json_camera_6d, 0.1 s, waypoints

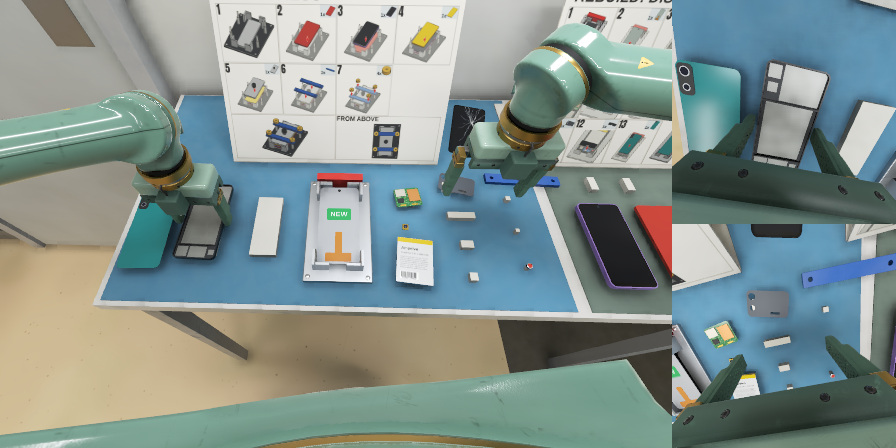R 246 -60 524, 0 50 86, 100 2 -1, 110. L -238 -13 562, 0 51 86, 100 5 -3, 77. Base. Camera 1324, 0 -51 -86
{"right": {"position": [0.246, -0.060, 0.524], "rotation": [0.023, -0.863, 0.505, 1.000, 0.019, -0.015], "gripper": 0.110}, "left": {"position": [-0.238, -0.013, 0.562], "rotation": [0.059, -0.862, 0.504, 0.998, 0.050, -0.031], "gripper": 0.077}, "base": [0.000, 0.000, 0.000]}

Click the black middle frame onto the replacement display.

{"right": {"position": [0.246, -0.060, 0.524], "rotation": [0.023, -0.863, 0.505, 1.000, 0.019, -0.015], "gripper": 0.110}, "left": {"position": [-0.238, -0.013, 0.563], "rotation": [0.049, -0.863, 0.502, 0.999, 0.042, -0.026], "gripper": 0.074}, "base": [0.000, 0.000, 0.000]}
